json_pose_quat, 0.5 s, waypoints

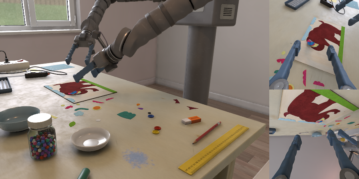R 663 -157 118, 53 63 -57, -77 64 0, 80. L 695 44 95, 33 -75 -57, -92 -40 0, 80. Camera 995 874 314, -51 -80 -31, -85 53 1
{"right": {"position": [0.663, -0.157, 0.118], "rotation": [0.418, -0.374, 0.804, 0.195], "gripper": 0.080}, "left": {"position": [0.695, 0.044, 0.095], "rotation": [0.253, 0.740, -0.487, 0.388], "gripper": 0.080}}

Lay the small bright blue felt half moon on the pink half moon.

{"right": {"position": [0.662, -0.157, 0.118], "rotation": [0.417, -0.375, 0.804, 0.195]}, "left": {"position": [0.683, 0.072, 0.105], "rotation": [0.254, 0.741, -0.488, 0.385]}}
